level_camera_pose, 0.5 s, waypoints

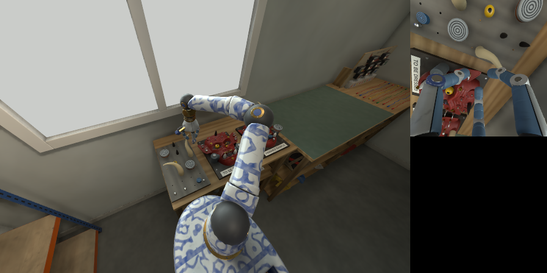R -78 598 558, 1 100 1, -32 -1 95, 39, tips 0 -28 147, 24 14 147, -24 14 147. Base. Camera 1612, 0 72 69, 100 0 0
R481649389501600501468499595039t500500500i500500500m500500500 B500500500

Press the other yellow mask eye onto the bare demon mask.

R458660372500600500423500564039
